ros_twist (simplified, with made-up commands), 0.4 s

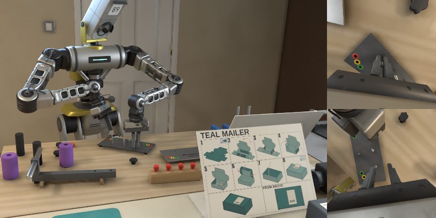R 319 -49 97, 30 25 -92, 66 -75 1, 34. L 403 51 31, 0 0 -100, -26 -97 0, 8. Base. Camera 1766 -696 670, -80 53 -28, 54 84 4

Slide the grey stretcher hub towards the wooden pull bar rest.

right_twist: {linear: {x: -0.029, y: 0.038, z: -0.015}, angular: {x: 0.04, y: -0.02, z: -0.06}}
right_gripper: {position: 0.034}
left_twist: {linear: {x: 0.000, y: 0.000, z: 0.000}, angular: {x: 0.00, y: 0.00, z: 0.00}}
left_gripper: {position: 0.000}
cmd_vel: {linear: {x: 0.000, y: 0.000}, angular: {z: 0.000}}
